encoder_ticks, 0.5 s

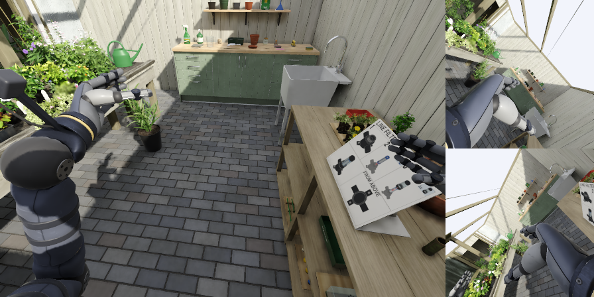R joints 39 113 -60 129 66 34 116, 433 -309 467, 31 95 9, 95 -32 3, 96, tips 15 -12 123, 21 106 124, 4 106 125, -13 107 122, -28 104 102. L joints 31 24 4 142 15 -75 104, 520 243 552, 79 -61 6, -61 -79 -10, 96, tips 15 12 123, 21 -106 124, 4 -106 125, -13 -107 122, -28 -104 102. Torso joints 769. Base. Head 6 38. Camera 135 8 693, 78 8 -62, 10 -100 0
2491,3339,1360,3513,2801,2440,3365,96,15,-12,123,21,106,124,4,106,125,-13,107,122,-28,104,102,2401,2322,2099,3665,2222,1189,3233,96,15,12,123,21,-106,124,4,-106,125,-13,-107,122,-28,-104,102,769,0,0,2048,2112,2481

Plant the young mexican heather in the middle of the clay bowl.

2491,3338,1360,3513,2801,2440,3365,96,15,-12,123,21,106,124,4,106,125,-13,107,122,-28,104,102,2401,2322,2099,3664,2222,1190,3233,96,15,12,123,21,-106,124,4,-106,125,-13,-107,122,-28,-104,102,769,159,0,2049,2112,2481
